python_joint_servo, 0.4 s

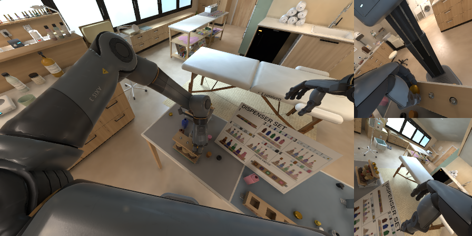R joints -7 89 15 123 77 -64 29, 524 -391 1248, 0 0 -100, 100 8 0, 68, tips 17 4 124, 27 89 125, 6 89 125, -16 89 121. L joints 101 24 -127 83 -21 61 48, 384 -31 1026, 0 1 -100, 97 23 0, 25, tips 18 -26 124, 25 -67 124, 6 -68 124, -13 -42 57. Torso joints 834. Base. Camera 123 14 1581, 60 10 -79, 17 -99 0
right.servo_j([-0.118, 1.554, 0.257, 2.139, 1.342, -1.118, 0.502])
right.gripper.move(0.068)
right.move_thumb(0.017, 0.004, 0.124)
right.move_index(0.027, 0.089, 0.125)
right.move_middle(0.006, 0.089, 0.125)
right.move_ring(-0.016, 0.089, 0.121)
left.servo_j([1.760, 0.423, -2.214, 1.454, -0.374, 1.062, 0.833])
left.gripper.move(0.025)
left.move_thumb(0.018, -0.026, 0.124)
left.move_index(0.025, -0.067, 0.124)
left.move_middle(0.006, -0.068, 0.124)
left.move_ring(-0.013, -0.042, 0.057)
torso.move(0.834)
base.move(0.000, 0.000, 0.000)

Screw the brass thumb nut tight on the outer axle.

right.servo_j([-0.115, 1.557, 0.255, 2.143, 1.341, -1.118, 0.507])
right.move_index(0.028, 0.089, 0.125)
left.servo_j([1.749, 0.487, -2.215, 1.522, -0.339, 0.957, 0.931])
left.gripper.move(0.040)
left.move_thumb(0.017, -0.017, 0.124)
left.move_index(0.026, -0.074, 0.125)
left.move_middle(0.006, -0.074, 0.124)
left.move_ring(-0.013, -0.041, 0.063)
